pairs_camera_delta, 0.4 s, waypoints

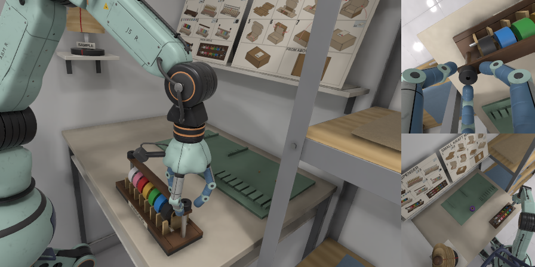R -33 145 522, -7 93 37, 31 -33 89, 38, tips 0 -27 147, 23 14 147, -24 13 147. Base. Camera 450, 8 -92 -37

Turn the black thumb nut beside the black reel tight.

position x=+1 y=+1 z=+0 rotation rx=+4.1 ry=-51.5 rz=-20.7 grip=-14 thumb thumb_x=+0 thumb_y=+6 thumb_z=-1 index index_x=-7 index_y=-5 index_z=-2 middle middle_x=+7 middle_y=-4 middle_z=-2 | base forward=+0 left=+0 turn_left=+0.0
